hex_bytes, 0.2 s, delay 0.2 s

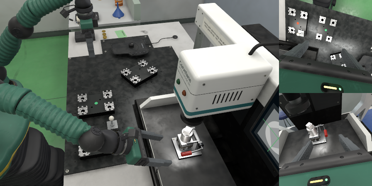R 84 661 382, 83 53 18, 21 1 -98, 88. L -217 544 835, 0 100 0, -21 0 98, 110. Base. Camera 1775, 0 71 71, 100 -1 0

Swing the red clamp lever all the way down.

8068007F07ED7FC802333800800800800800800000800800800
